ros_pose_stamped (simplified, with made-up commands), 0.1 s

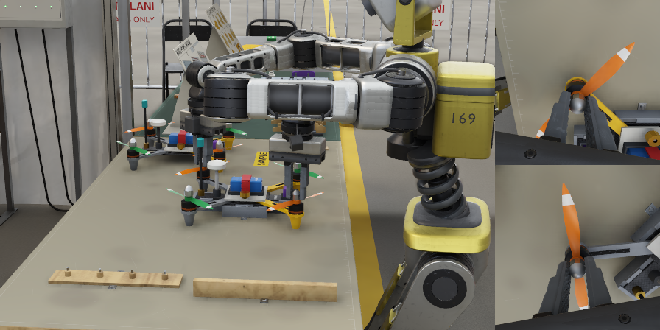R 528 -150 80, 0 0 -100, -88 48 0, 19. L 262 37 80, 0 0 -100, 100 -6 0, 19. Base. Camera -35 1641 619, 23 -93 -28, -97 -25 0
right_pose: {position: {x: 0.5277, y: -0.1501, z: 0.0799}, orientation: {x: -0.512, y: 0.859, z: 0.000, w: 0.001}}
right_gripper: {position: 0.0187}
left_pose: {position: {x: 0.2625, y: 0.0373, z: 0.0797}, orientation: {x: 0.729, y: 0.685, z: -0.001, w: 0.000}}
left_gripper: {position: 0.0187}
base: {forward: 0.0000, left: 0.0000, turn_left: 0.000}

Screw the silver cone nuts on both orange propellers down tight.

right_pose: {position: {x: 0.5276, y: -0.1501, z: 0.0799}, orientation: {x: -0.509, y: 0.861, z: -0.001, w: 0.001}}
right_gripper: {position: 0.0000}
left_pose: {position: {x: 0.2624, y: 0.0373, z: 0.0797}, orientation: {x: 0.738, y: 0.675, z: -0.001, w: 0.000}}
left_gripper: {position: 0.0000}
